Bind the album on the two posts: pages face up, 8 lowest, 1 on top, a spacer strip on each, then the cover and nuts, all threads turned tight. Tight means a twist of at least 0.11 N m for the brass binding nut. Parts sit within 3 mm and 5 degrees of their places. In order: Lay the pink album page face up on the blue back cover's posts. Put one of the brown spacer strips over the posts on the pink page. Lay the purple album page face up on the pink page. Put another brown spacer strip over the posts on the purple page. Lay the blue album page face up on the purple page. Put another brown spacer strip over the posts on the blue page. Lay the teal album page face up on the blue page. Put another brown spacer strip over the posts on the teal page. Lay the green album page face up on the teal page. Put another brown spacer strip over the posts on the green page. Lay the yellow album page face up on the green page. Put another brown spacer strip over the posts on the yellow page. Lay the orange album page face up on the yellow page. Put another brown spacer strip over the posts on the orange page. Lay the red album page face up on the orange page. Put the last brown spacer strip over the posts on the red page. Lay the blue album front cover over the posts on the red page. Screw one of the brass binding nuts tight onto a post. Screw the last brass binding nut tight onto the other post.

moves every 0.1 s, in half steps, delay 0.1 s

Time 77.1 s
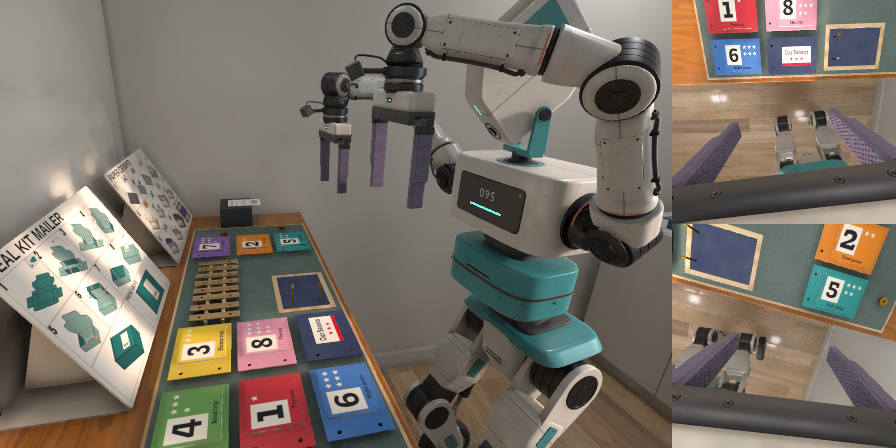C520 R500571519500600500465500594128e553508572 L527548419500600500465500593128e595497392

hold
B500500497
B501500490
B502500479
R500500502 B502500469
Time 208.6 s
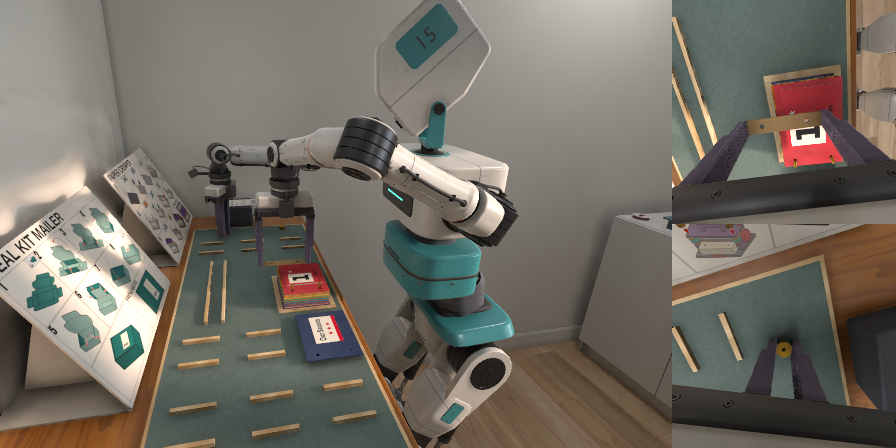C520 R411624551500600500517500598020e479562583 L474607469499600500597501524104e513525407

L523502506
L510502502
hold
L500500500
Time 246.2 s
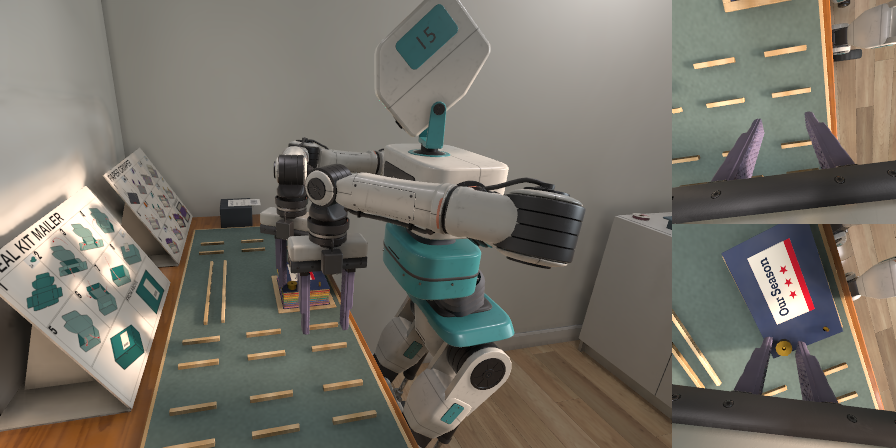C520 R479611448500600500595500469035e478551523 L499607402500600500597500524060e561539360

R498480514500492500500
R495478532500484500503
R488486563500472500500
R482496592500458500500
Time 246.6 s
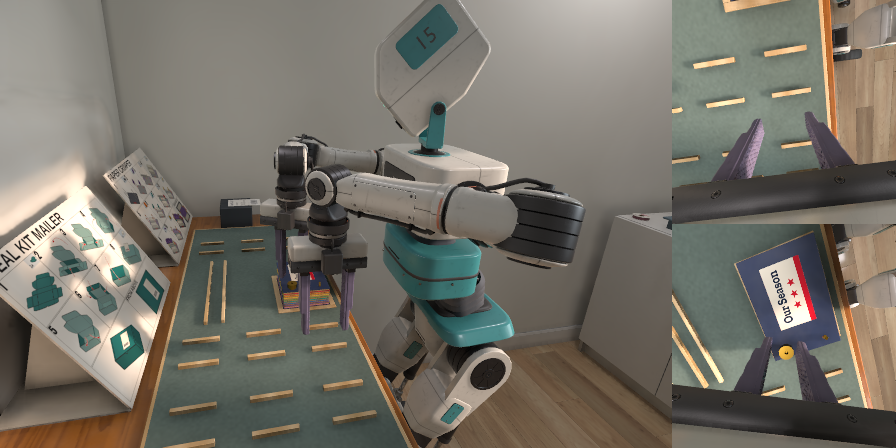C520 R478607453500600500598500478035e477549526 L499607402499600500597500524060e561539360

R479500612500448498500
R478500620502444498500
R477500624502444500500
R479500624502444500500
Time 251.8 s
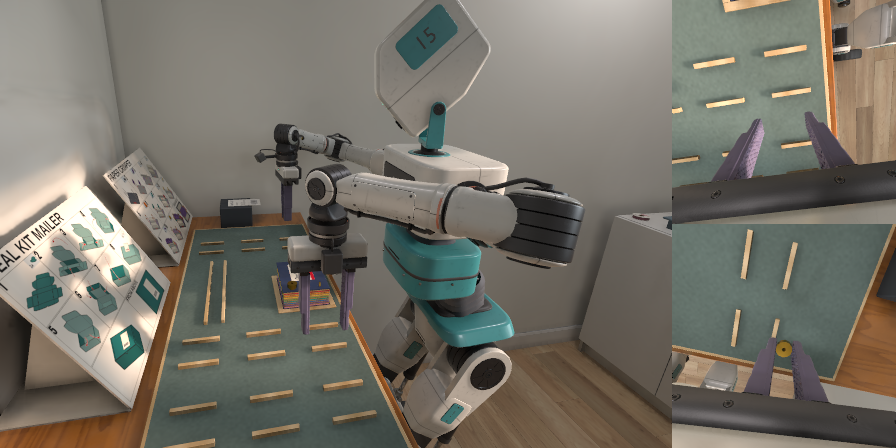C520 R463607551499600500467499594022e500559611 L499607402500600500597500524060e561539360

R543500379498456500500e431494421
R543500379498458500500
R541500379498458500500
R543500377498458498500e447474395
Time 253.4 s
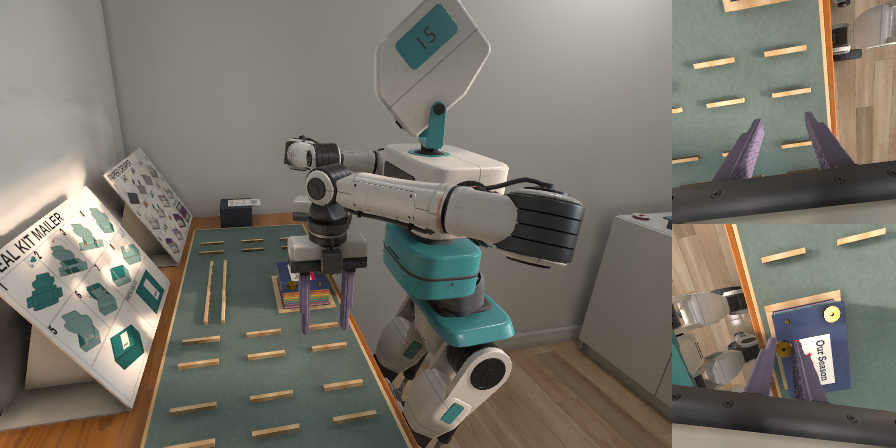C520 R495607460500600500401500511022e475551532 L499607402500600500597500524060e561539360

hold
hold
R499500496
R498502488
R498504475
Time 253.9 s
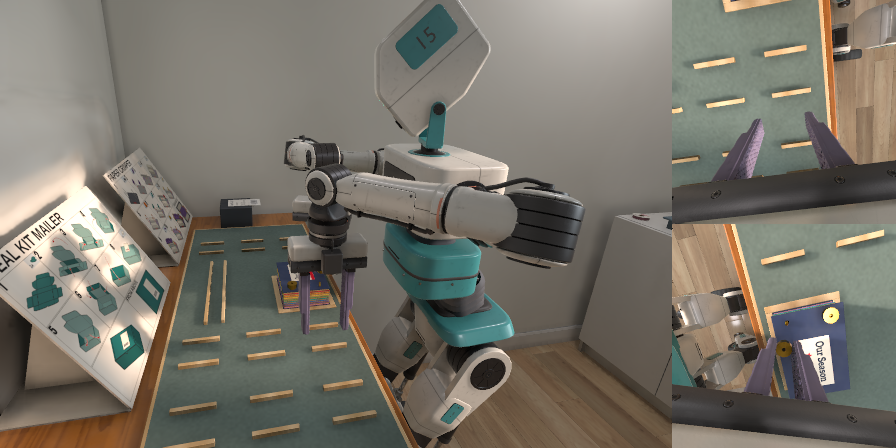C520 R495607459500600500401500511022e475551531 L499607402500600500597500524060e561539360

R497504465
R496504471
R497504481
R497506491
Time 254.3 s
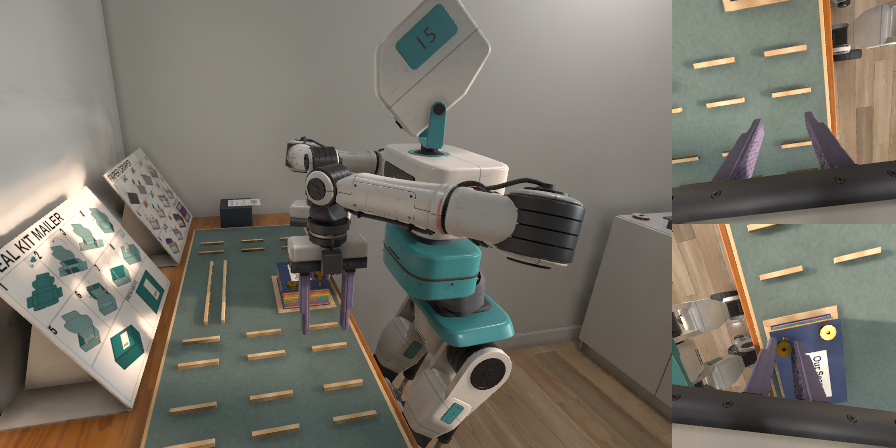C520 R494608453500600500401500511022e477551526 L499607402500600500597500524060e561539360

R499508496
R501508496
R501506496
R500506498
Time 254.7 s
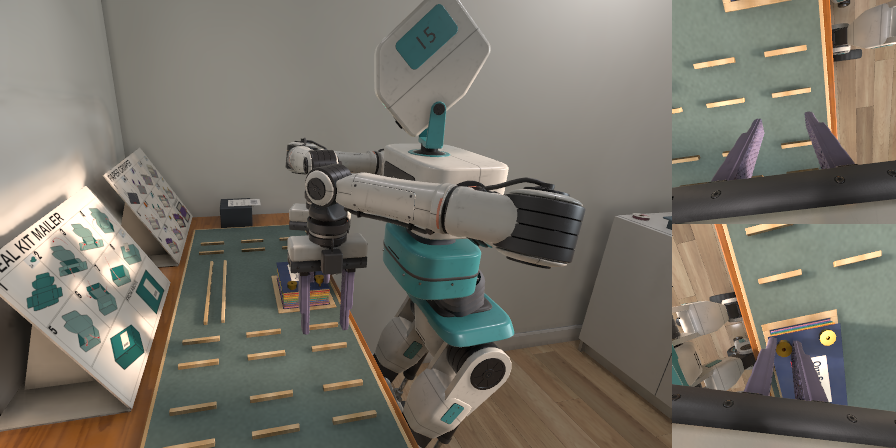C520 R494610452500600500401500511022e477552525 L498607402500600500597500524060e561539360

R500506500
hold
hold
hold
R500504500
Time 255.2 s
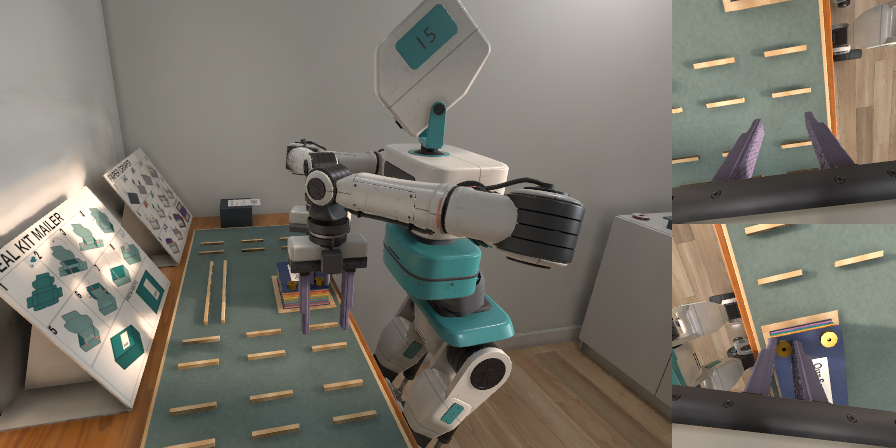C520 R494611452500600500401500511022e477553525 L499607402500600500597500524060e561539360

R500508500500506500500
R500506500500536502500
R498502500500570502500
R498502500500596500500
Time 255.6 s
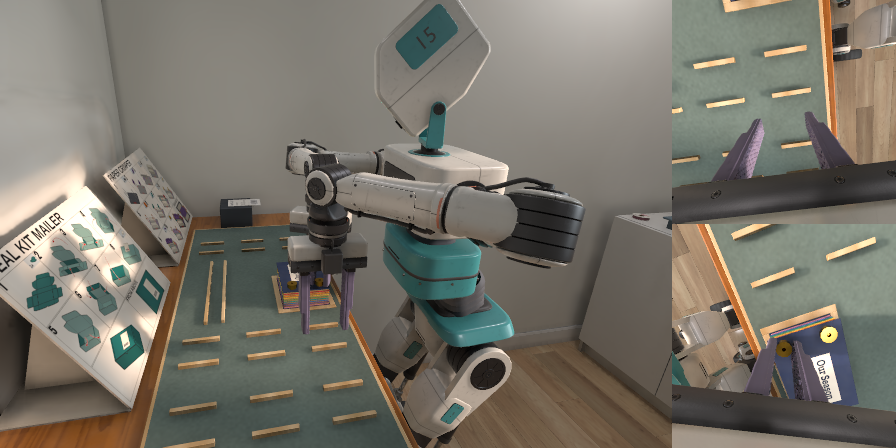C520 R494611452500600500405500530022e477553525 L499607402499600500597500524060e561539360

R498502500500610500500
R500502500500614500500
R500502500500616500500
R500502500500616500500
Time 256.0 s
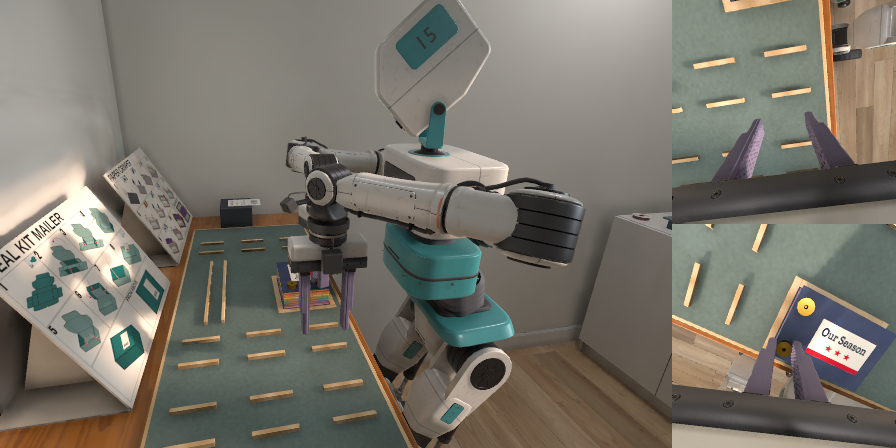C520 R494611452500600500448500585022e477551525 L499607402499600500597500524060e561539360

R500502500500614500500
R500502500500614500500e501484504
R500502500500616500500
R500502500500616500500
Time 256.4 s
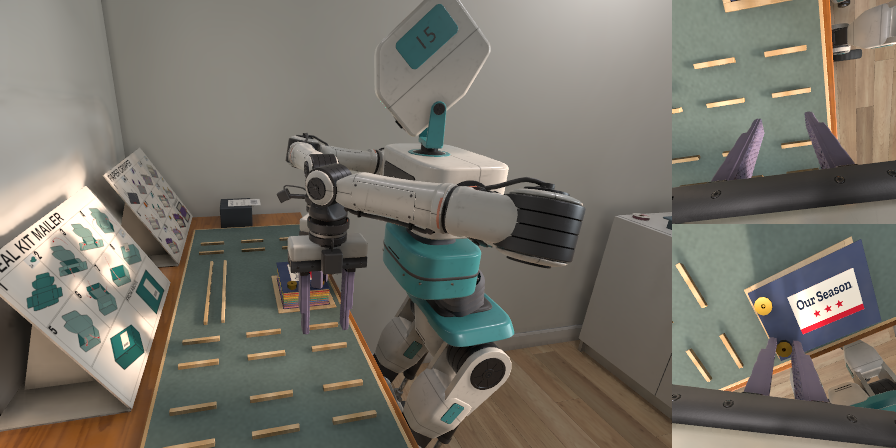C520 R494611452500600500543500590022e478548525 L498607402499600500597500524060e561539360

R500502500500616500500
R500502500500616500500
R498502500500614500500
R498502500500614500500
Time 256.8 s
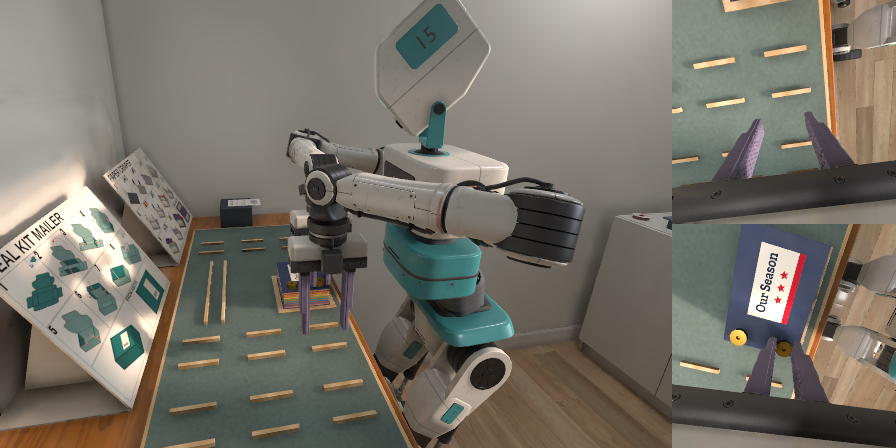C520 R494611452500600500597500525022e478545526 L499607402500600500597500524060e561539360

R498502500500616500500
R498504500500616500500e506478503
R498504500500616500500
R498504500500616500500
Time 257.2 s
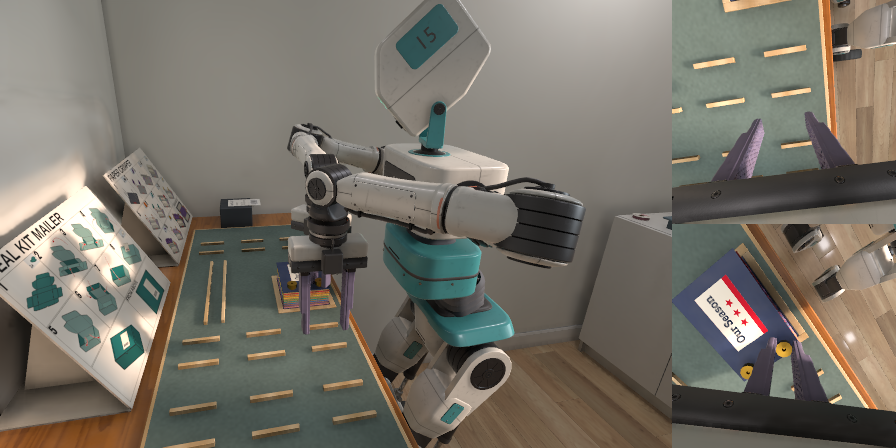C520 R494611452500600500581500441022e479541526 L499607402500600500597500524060e561539360

R498504500500614500500
R498504500500614500500
R498504500500616500500
R498504500500616500500
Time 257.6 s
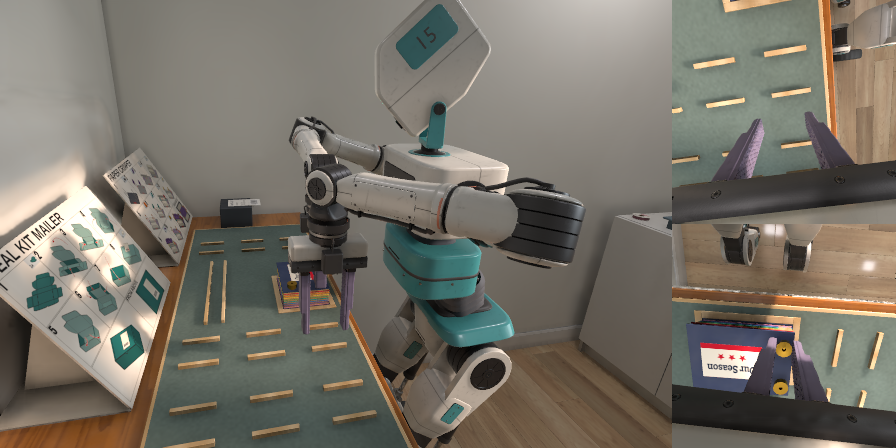C520 R494611452500600500517500401022e481537526 L499607402499600500597500524060e561539360

R498504500500614500510
R498504500500602500509
R498504500502580500500
R498504500502514500500
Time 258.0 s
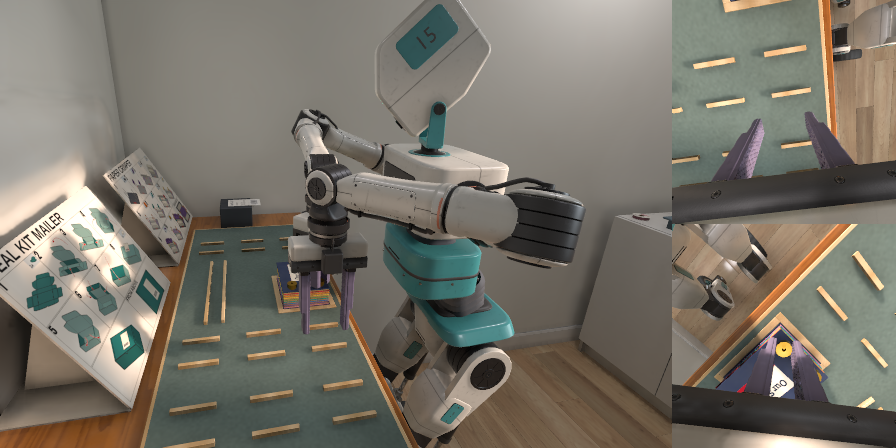C520 R494611452500600500432500426022e483532526 L499607402499600500597500524060e561539360

R498502500500446500500
R500500500500406500500
R500500500500390500500
R500500500500386500500
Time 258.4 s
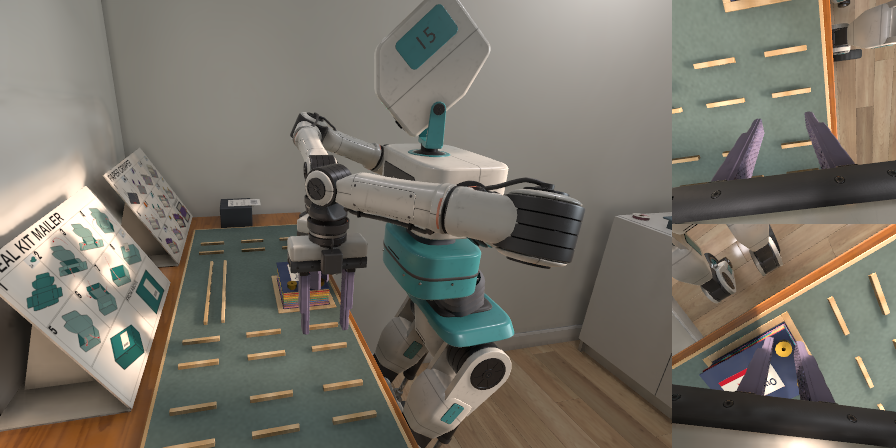C520 R494612452500600500469500405031e482534525 L498607402500600500597500524060e561539360

R500500500498384500500
R500500500500384500500
R500500500500384500500
R502500500500384500500
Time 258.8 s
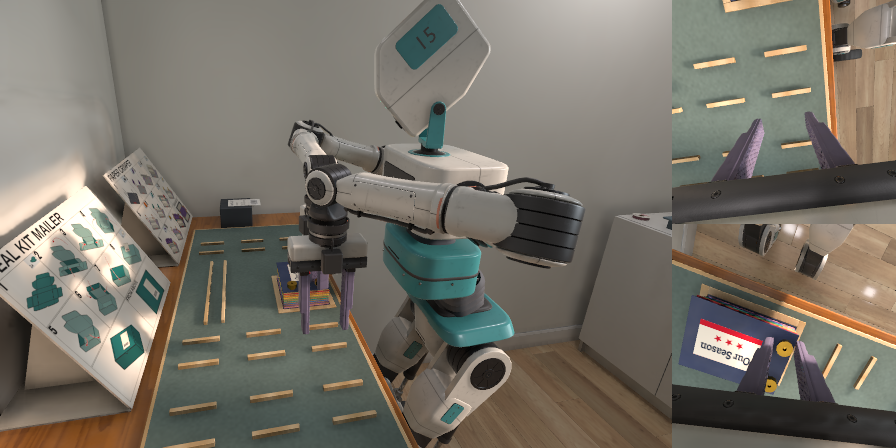C520 R494612452500600500554500416031e480539526 L498607402499600500597500524060e561539360

R500500500500384500500
R500500500500386500500
R500500500500386500500
R500500500500384500500
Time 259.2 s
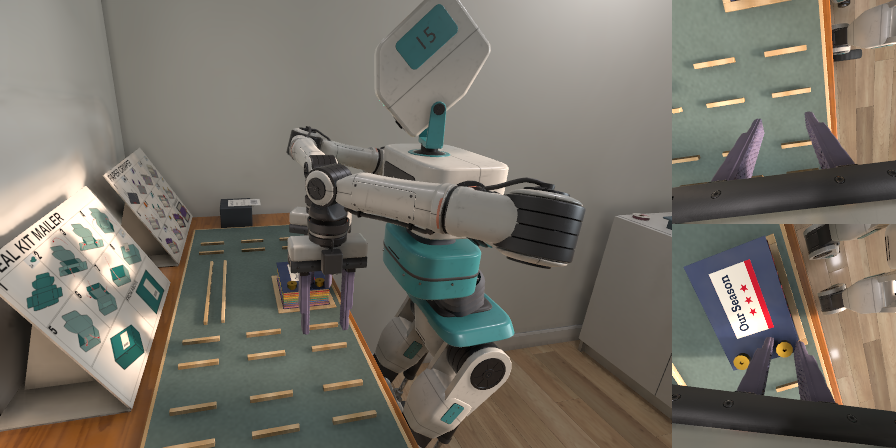C520 R494612452500600500599500488031e479544525 L499607402499600500597500524060e561539360

R500500500500384500500
R500500500500384500500
R500500500500384500500
R500500500500386500500
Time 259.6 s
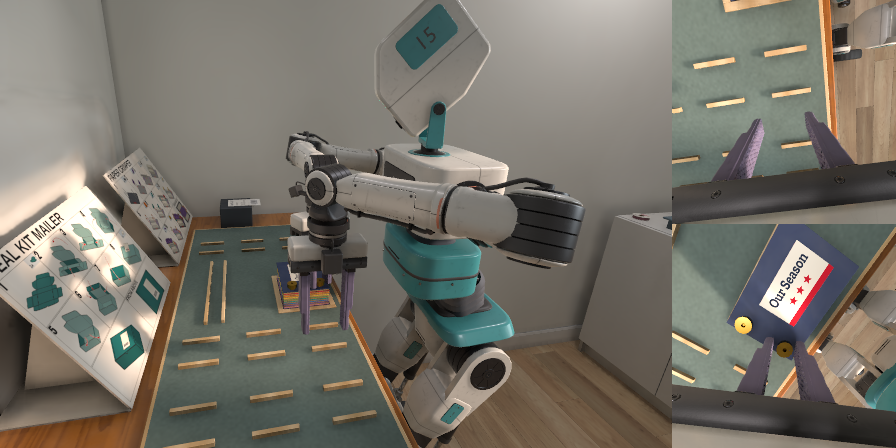C520 R494612452500600500572500569031e478547525 L499607402500600500597500524060e561539360

R500500500500386500500
R500500500500384500500
R500500500500384500500
R500500500502384500500
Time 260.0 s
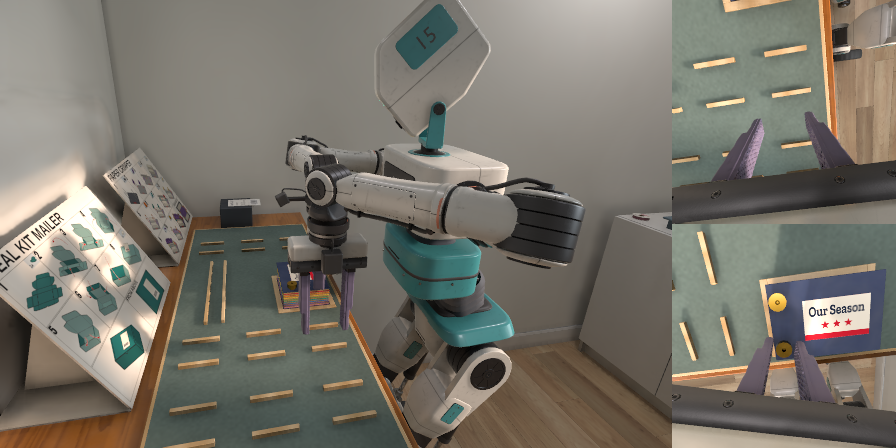C520 R494612452500600500503500600031e477550525 L499607402500600500597500524060e561539360

R500500500502384500500
R500500500500384500500
R500500500500388500481
R500500500500398500500
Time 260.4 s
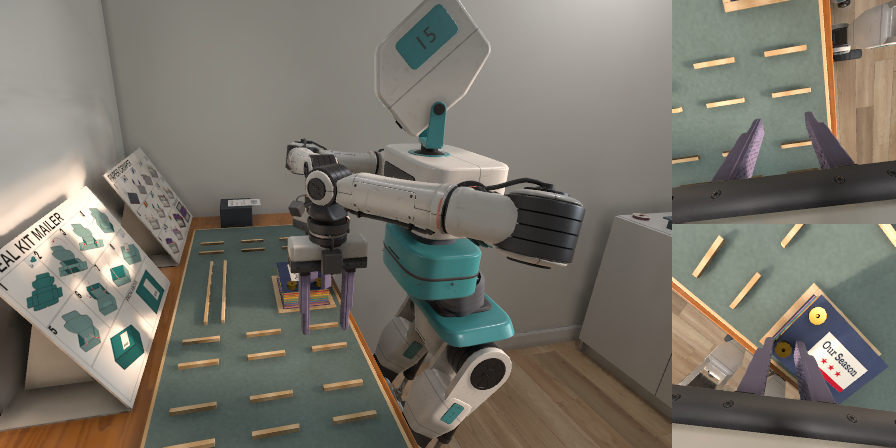C520 R494612452500600500418500557031e477552525 L499607402500600500597500524060e561539360

R500500500500414500500
R500500500500448500500
hold
hold
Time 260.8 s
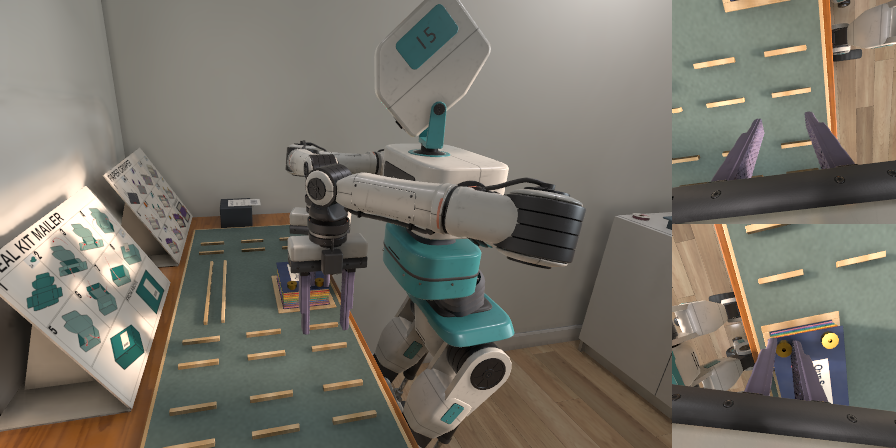C520 R494612452500600500400500509021e477554525 L499607402499600500597500524060e561539360

hold
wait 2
R498500500500536500500
R498500500500576500500
R500500500500598500500
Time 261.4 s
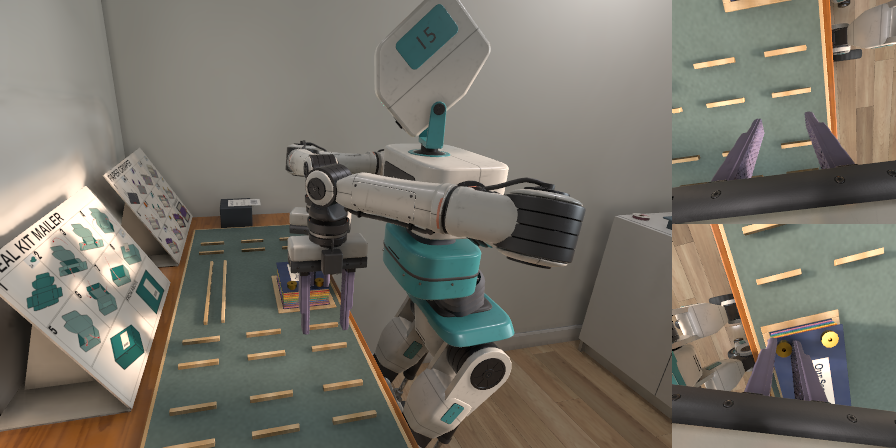C520 R494612452500600500401500513021e477554525 L499607402499600500597500524060e561539360

R500500500500610500500
R500500500500614500500e502482500
R500500500500616500500
R500500500500616500500
